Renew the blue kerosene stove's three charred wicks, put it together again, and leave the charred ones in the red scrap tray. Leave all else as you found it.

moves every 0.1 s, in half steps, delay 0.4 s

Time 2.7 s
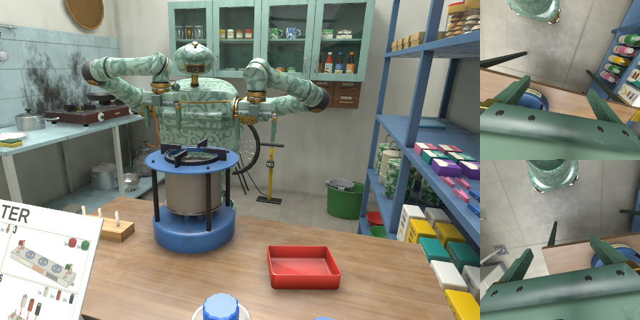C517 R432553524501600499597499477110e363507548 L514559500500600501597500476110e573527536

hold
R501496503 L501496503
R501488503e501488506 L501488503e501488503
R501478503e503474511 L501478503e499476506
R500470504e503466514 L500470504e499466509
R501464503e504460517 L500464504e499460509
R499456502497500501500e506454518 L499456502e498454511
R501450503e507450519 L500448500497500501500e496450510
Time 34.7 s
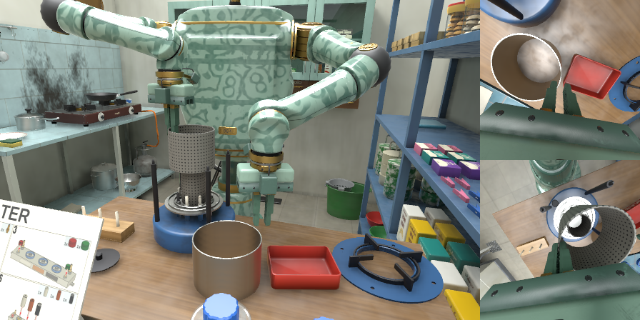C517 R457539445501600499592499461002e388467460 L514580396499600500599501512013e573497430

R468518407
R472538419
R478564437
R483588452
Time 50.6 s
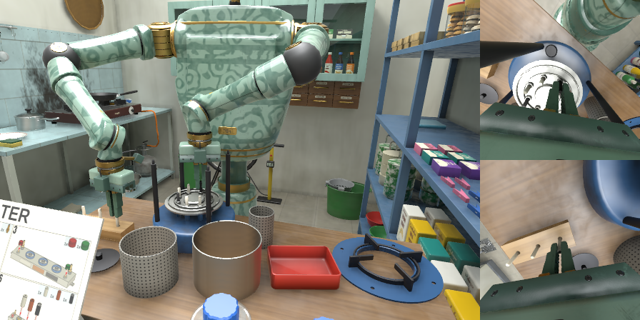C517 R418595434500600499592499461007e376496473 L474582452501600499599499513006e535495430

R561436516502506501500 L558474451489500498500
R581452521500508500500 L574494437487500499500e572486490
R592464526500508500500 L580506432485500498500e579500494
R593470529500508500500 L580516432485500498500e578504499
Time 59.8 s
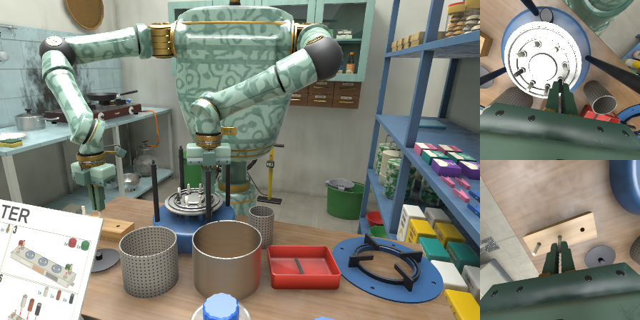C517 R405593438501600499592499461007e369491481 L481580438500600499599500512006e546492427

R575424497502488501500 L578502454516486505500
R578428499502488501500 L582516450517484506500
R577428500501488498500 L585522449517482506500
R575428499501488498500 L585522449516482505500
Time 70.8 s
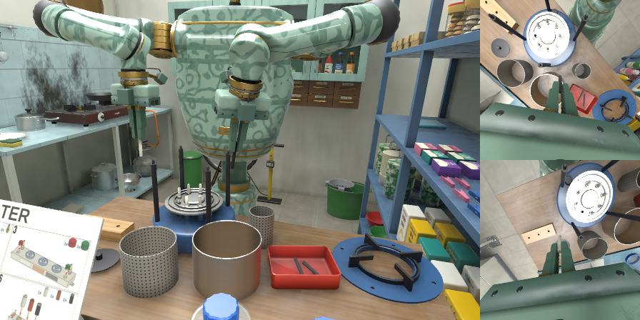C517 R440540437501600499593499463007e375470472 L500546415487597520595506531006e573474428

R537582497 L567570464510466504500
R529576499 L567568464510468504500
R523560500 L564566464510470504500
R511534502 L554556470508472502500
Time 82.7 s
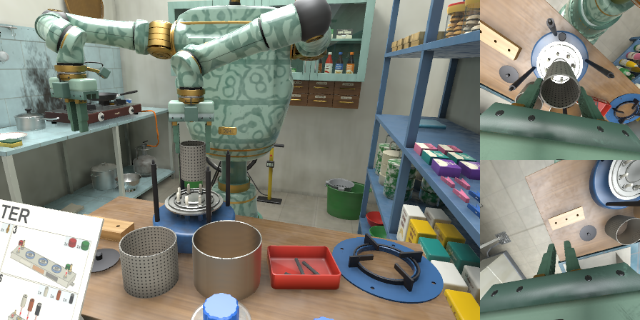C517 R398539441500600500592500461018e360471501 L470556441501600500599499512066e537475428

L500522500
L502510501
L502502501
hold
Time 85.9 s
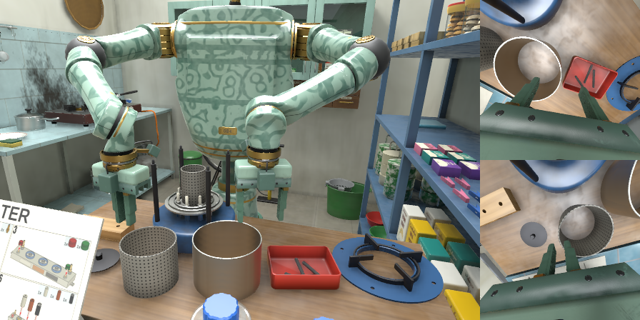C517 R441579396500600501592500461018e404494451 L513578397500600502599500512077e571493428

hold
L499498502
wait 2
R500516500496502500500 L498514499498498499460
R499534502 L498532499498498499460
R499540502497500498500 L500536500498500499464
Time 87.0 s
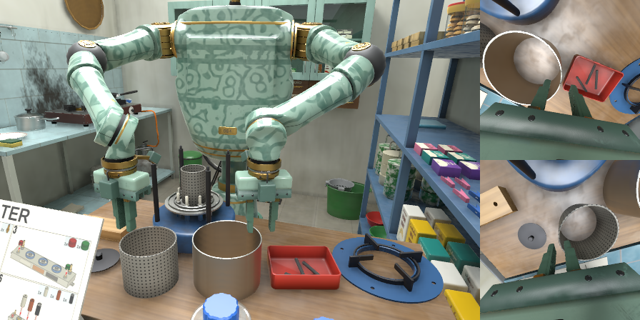C517 R441584397501600499592499460018e404496451 L513585396501600500599499513023e570496429

R502516501 L500516500
R500508500
L499500502
hold
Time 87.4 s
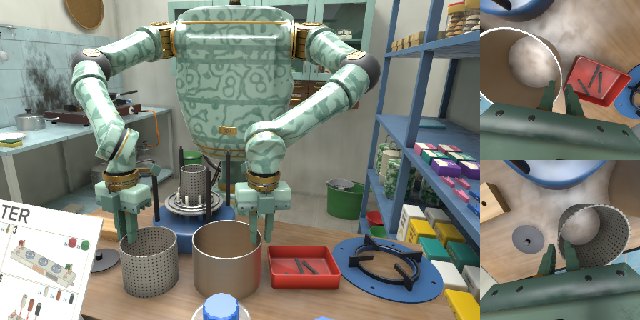C517 R441591396501600498592498460018e406501452 L514591396501600500599499513020e568500430

hold
hold
hold
R499500502500500500482 L500500500499500502480
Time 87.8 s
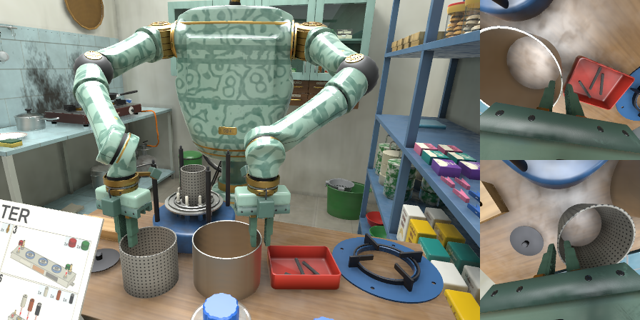C517 R441592396501600498592498460018e407503452 L513593396501600500599499513020e567502430

hold
hold
R502498501
hold
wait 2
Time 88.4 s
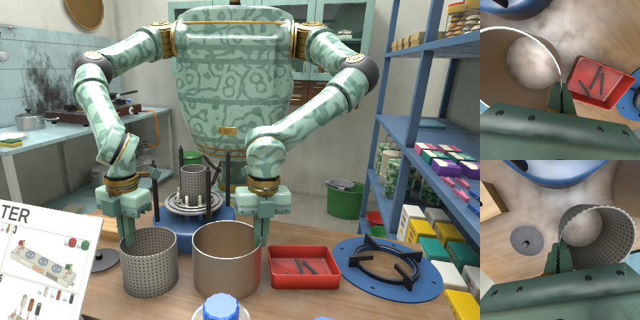C517 R441593396501600498592498460003e407503452 L513593396500600499599500513002e568502430

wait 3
R502496501
hold
hold
R499498502
L501496503
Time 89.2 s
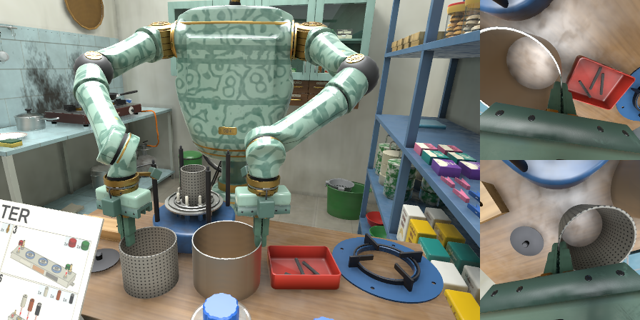C517 R441593396501600498592498460003e407503452 L513593396501600499599500513002e568502430

L501482503
R500496500 L500464500
R500482500 L500446500
R501466503 L500430500
R501448506 L499412502
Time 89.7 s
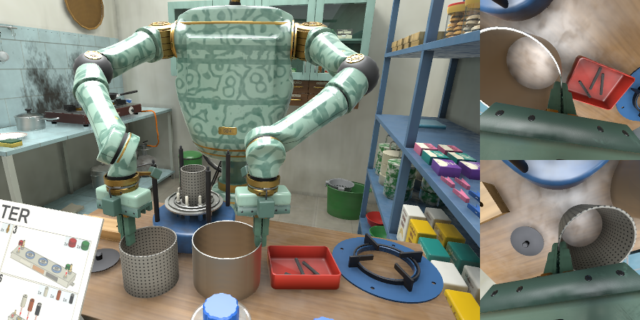C517 R441592397501600498592498460003e407503452 L513593396501600499599500513002e568502430

R502434508 L501400503
R505418515 L506394506
R508406521 L509394508e525430501
R510402530 L510394511
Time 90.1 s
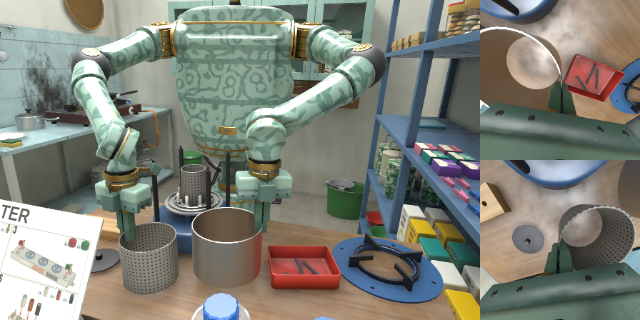C517 R441589396501600498592498460003e406500452 L514582396500600499599500513002e571495429

R512402538 L510394513
R514402542 L513394513
R514404542 L515398514
R514404542 L523418524
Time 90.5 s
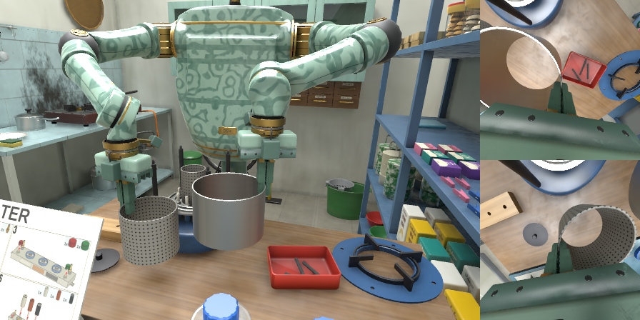C517 R442571399501600497592498461003e399489452 L515560397500600499599500513002e577481428

R516406543 L533448534
R519416549 L551488548
R523430559 L566518561
R528454576 L570534566502502501500
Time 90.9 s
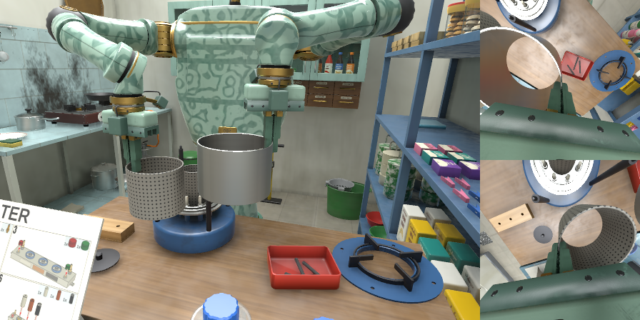C517 R444553407501600497592498461003e392475456 L517540399500600499599500513002e582468431

R533476591 L565536563
R533490595502500497500 L555532552
R531494592 L543524541
R525496578503500499500 L523514524
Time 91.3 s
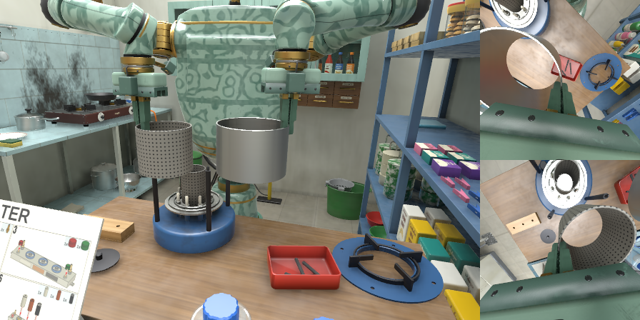C517 R448533419501600497592498461003e389464460 L528533409500600499599500513001e594465437

R521498562
R512498533
R504498512
hold
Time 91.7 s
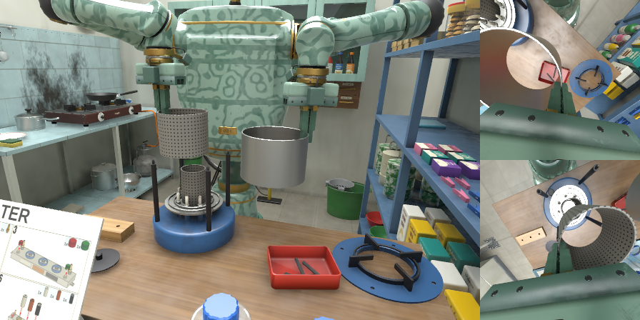C517 R455529439502600497592497461003e386462462 L540540421500600500599500512001e607469446

hold
R502520501500500500500
R501540503
R501556503499500502500
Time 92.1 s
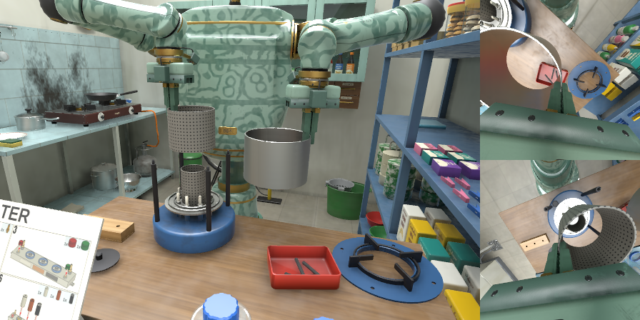C517 R458529447501600498592498461003e387462462 L541541421500600500599500512001e608470446

R502566501
R502572501500500500500 L501498503
R501572503
R501566503
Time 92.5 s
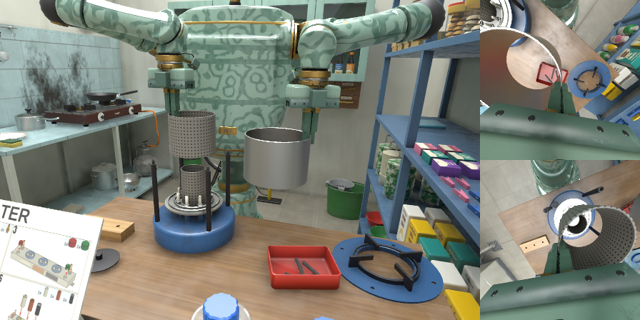C517 R458532447501600499592499461002e387465461 L541541422500600500599500512001e608470446

R500558500
R500546500
R501534503
R501518503
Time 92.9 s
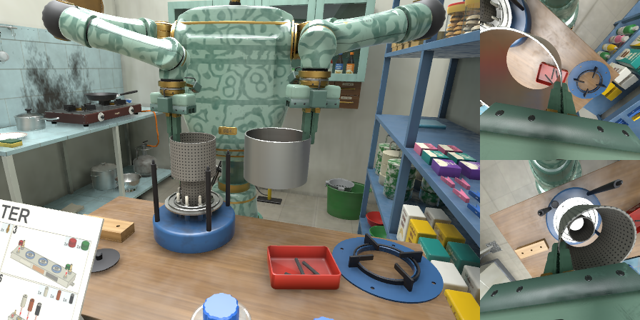C517 R458549447500600499592500461002e390474458 L541541422500600500599500512001e608470447

hold
R500498500
hold
R500500500
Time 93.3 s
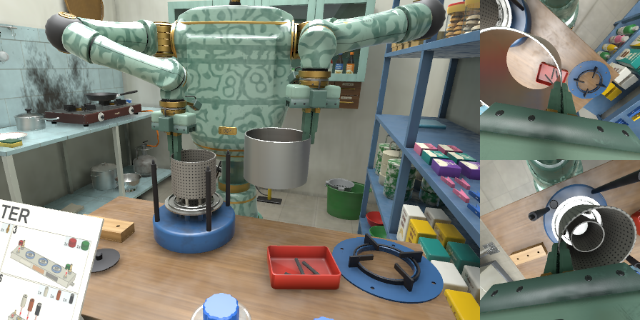C517 R458561447500600499592499461002e391481457 L541541422500600500599500512001e608470446

R497514501498500499500
R497528501
R497528501498500499500
R499522502
R502510501
hold
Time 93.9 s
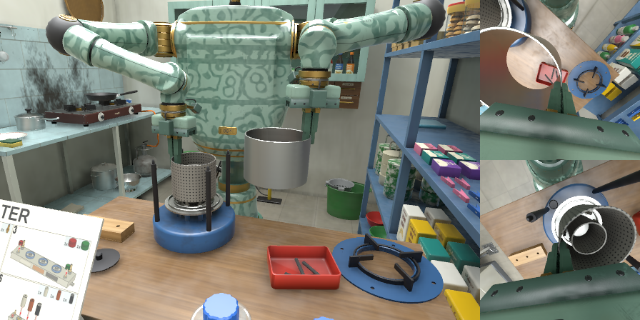C517 R458563447500600498592499461002e391482457 L541541422500600500599500512001e608470446

hold
hold
R499498502500500500512
hold
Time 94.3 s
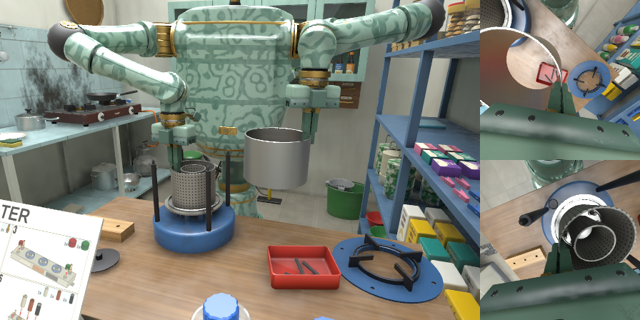C517 R458568447501600498592499461003e391485457 L541541422500600500599500512002e608470446

R500496500
R500492500
R500474500
R498454499 L496496502
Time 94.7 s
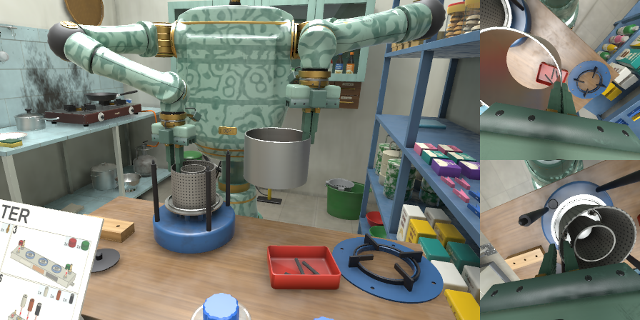C517 R458568447501600498592499461015e391485457 L541541422500600500599500512002e608470446

R489436491 L484482507
R479430480 L470466514
R460440459 L454454521
R443456439 L443448524
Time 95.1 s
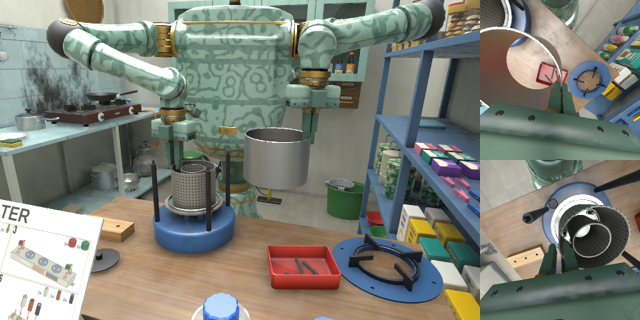C517 R458564447501600498592498461015e391483457 L541541422500600500599500513002e608470446

R434476431 L433452529
R430494427502500501500 L424462533501500503500
R433514429 L418478534
R440534437 L415490535
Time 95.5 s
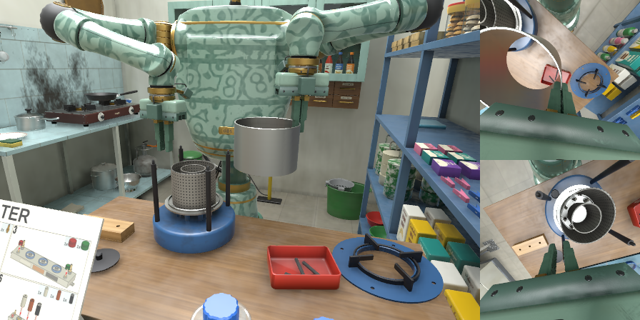C517 R451550440501600498592498461015e386474461 L533533425500600500599500513002e604465444

R448558447 L411496537
R454576456 L411498537
R460586459499498502500 L417498536
R463588461 L424500533
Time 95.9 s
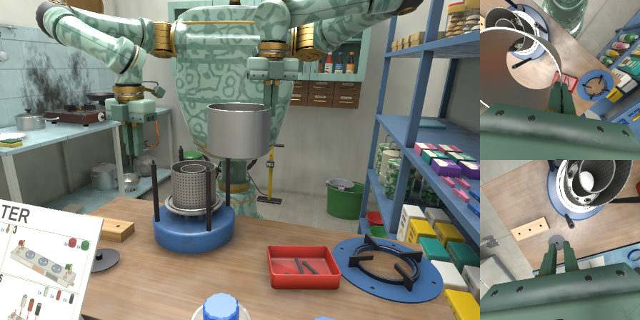C517 R437550424501600499592499461015e381472465 L516527432500600500599500513001e590457437

R467590466 L434508527
R469592470 L450512521
R476592474500500500500 L472508511
R482588480
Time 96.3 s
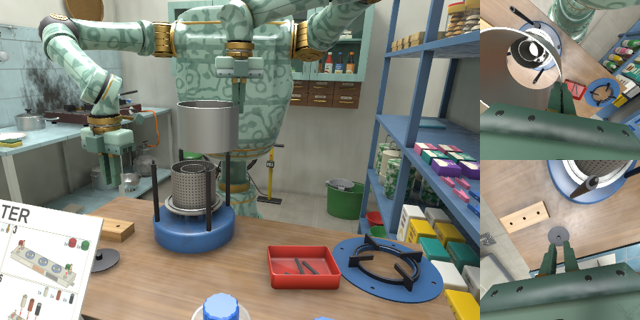C517 R427567413500600500592499461015e383480463 L497527440500600500599500513001e570452432

R488578485
R492560490
R496534495
R501512498
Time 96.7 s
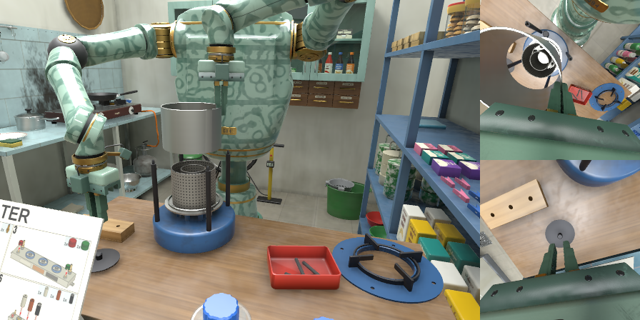C517 R420587406501600501592499461015e388493460 L488529443500600500599500513002e557452430

hold
R502500501499500502500
hold
hold
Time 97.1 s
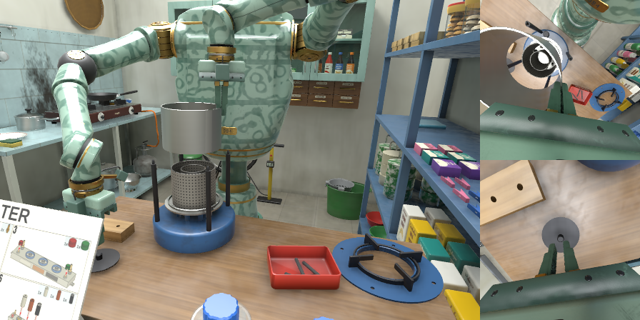C517 R418598404501600500592500461015e394502459 L488529443500600500599500513002e558452430

R501510503500500500520 L498518503500502500500e494518494
R502522501498500499500 L498540503499502497500e486534489
R503526502 L499556502e487542487
R502524501 L500564500e490542489
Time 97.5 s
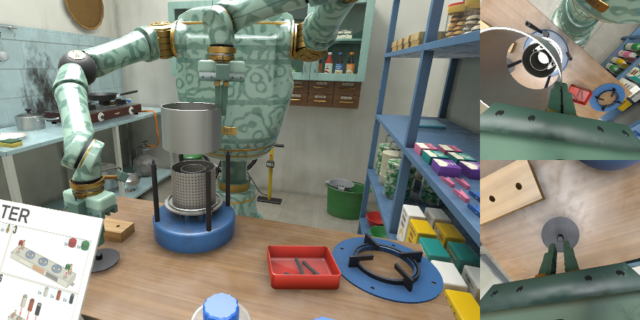C517 R418598404500600500592500461015e394502459 L489529443500600500599500513002e558452430

R503524502 L501572503501500503500e490550489
R502520501e509510501 L501574503e493556489
R500514500e510514504 L500564500e494550491
R500514500e509516505 L502556501e494544494
